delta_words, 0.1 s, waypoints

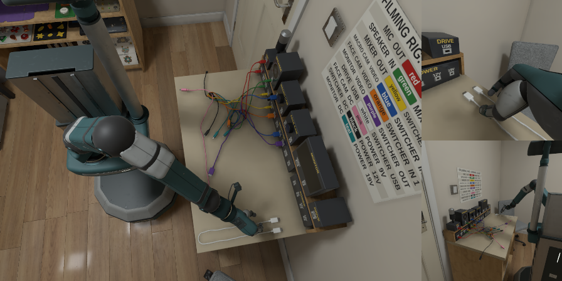R 204 930 67, 56 80 20, 49 -13 -86, 14, tips 15 26 124, 15 67 126, 7 44 75. Base. Camera 996, 3 92 38, 100 -4 0

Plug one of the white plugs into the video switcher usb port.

R right 24 down 16 near 8 tipaway 14 cw 11 tipright 15 close 1t500500500i500500500m500500500 B501500500
